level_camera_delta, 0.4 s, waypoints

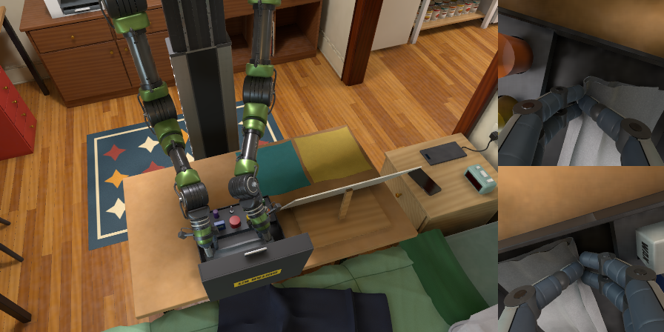R -168 1170 591, 14 99 1, -10 0 100, 0, tips 0 -6 143, 12 7 145, -12 7 145. L 8 1169 641, 13 99 6, 46 -1 -89, 0, tips 0 6 146, 12 -5 147, -12 -5 148. Base. Camera 1198, -3 77 63, 100 4 0

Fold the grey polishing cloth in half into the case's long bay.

R501498499500500500521t500486503i500512502m500512502 L500498499500500500520t500515499i500485499m500485499 B500500500
